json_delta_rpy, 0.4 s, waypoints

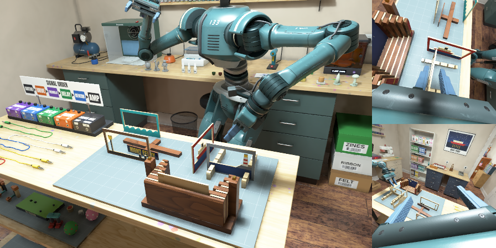R 375 -115 1302, 58 78 -23, 79 -46 41, 110. L 327 450 969, 34 -46 -82, -81 -59 0, 26. Base. Camera 788 1057 1402, -40 -79 -46, -88 48 -6

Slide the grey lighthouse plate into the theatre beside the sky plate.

{"right": {"position": {"x": 0.1, "y": 0.0, "z": -0.1}}, "left": {"position": {"x": 8.2, "y": -11.5, "z": -49.9}, "rotation": {"roll": 0.4, "pitch": 0.1, "yaw": 0.5}}, "base": {"forward": -0.1, "left": -0.1, "turn_left": 0.0}}
